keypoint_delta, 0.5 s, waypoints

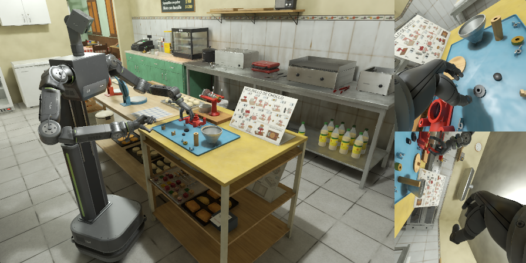R -239 545 1268, 96 19 -19, 26 -45 86, 26, tips 13 13 91, 13 66 91, 6 37 62, -8 34 56, -18 33 50. L -94 674 1668, -2 100 -9, -95 1 32, 47, tips 13 -9 104, 20 -69 106, 5 -69 105, -8 -34 55, -18 -33 50. Base. Camera 765, -1 42 91, 100 3 0

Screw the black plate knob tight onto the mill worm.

R500500500499502496501498504t500500500i500500500m500500499r500500500l500500499 L492511475503501528507502514t500500500i500500500m500500500l500500500 B500500500
